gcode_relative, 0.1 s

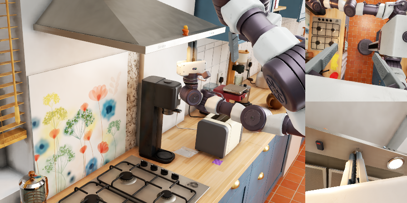R 712 -198 1657, 6 0 100, -51 -86 3, 6. L 367 116 1688, 0 -44 -90, -99 14 -7, 104. Camera 100 977 1899, 51 -78 -36, -82 -57 5

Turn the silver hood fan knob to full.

T1 G91 G1 X-0.4 Y-0.1 Z0.1 A0.0 B0.0 C0.0 S24.0
T2 G91 G1 X-0.5 Y0.0 Z0.1
